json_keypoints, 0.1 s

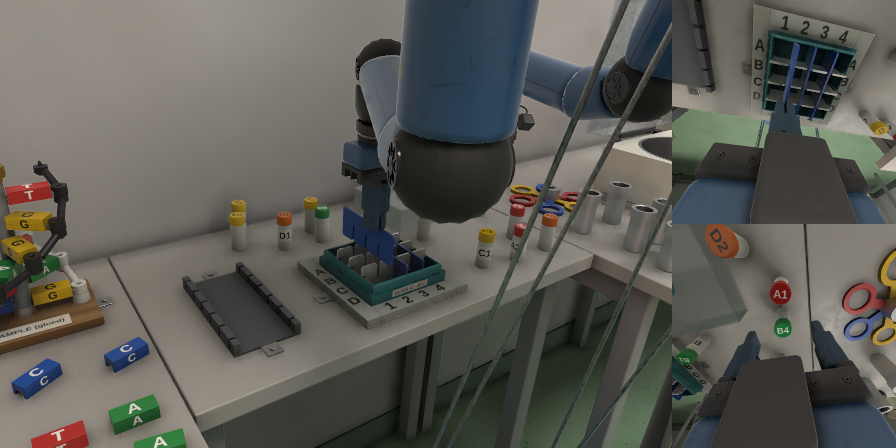R 477 -316 91, 0 0 -100, 0 -100 0, 75. L 355 68 122, 0 0 -100, 0 -100 0, 2. Base. Camera -217 525 452, 75 -51 -42, -55 -84 3
{"right": {"points": [477.2, -316.3, 211.2, 477.1, -268.8, 91.2, 477.1, -363.8, 91.2]}, "left": {"points": [354.4, 68.4, 242.4, 354.6, 57.5, 122.4, 354.6, 79.4, 122.4]}, "base": [0.0, 0.0, 0.000]}

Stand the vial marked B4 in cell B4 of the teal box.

{"right": {"points": [477.3, -315.3, 202.9, 477.2, -287.8, 82.9, 477.2, -342.8, 82.9]}, "left": {"points": [353.6, 68.3, 240.1, 353.7, 58.4, 120.1, 353.7, 78.4, 120.1]}, "base": [-0.1, 0.0, 0.000]}
